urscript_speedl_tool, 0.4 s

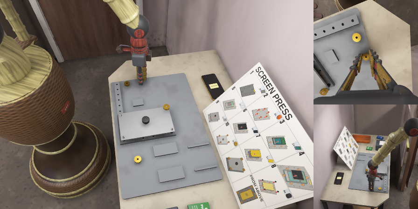R -58 748 670, 0 100 1, 7 -1 100, 23. Base. Camera 779, 1 82 58, 100 -2 0

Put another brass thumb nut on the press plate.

speedl(in_tool([0.012, -0.041, -0.142, 0.00, 0.00, -0.42]), a=5)
rq_move(229)
set_base([0.000, 0.000, 0.000])
